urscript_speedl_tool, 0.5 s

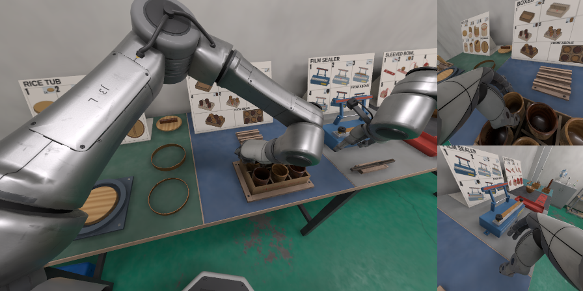R 439 373 399, -14 94 30, 90 -1 44, 67, tips 12 9 134, 26 93 136, 7 92 135, -11 43 71. L 123 421 371, 16 94 31, 88 0 -47, 48, tips 13 -17 134, 26 -81 136, 7 -81 135, -12 -47 60. Base. Head 6 43. Camera 495, 0 69 72, 100 0 0

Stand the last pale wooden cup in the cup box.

speedl(in_tool([0.000, 0.000, 0.000, 0.00, 0.00, 0.00]), a=5) # right
rq_move(88) # right
set_thumb([0.000, 0.000, 0.000]) # right
set_index([0.000, 0.000, 0.000]) # right
set_middle([0.000, 0.000, 0.000]) # right
set_ring([0.000, 0.000, 0.000]) # right
speedl(in_tool([0.000, 0.000, 0.001, 0.00, 0.00, 0.00]), a=5) # left
rq_move(99) # left
set_thumb([-0.004, 0.047, 0.004]) # left
set_index([0.002, -0.033, 0.002]) # left
set_middle([0.000, -0.035, 0.004]) # left
set_ring([0.000, 0.004, 0.008]) # left
set_base([0.000, 0.000, 0.000])
set_head([0.00, 0.00])
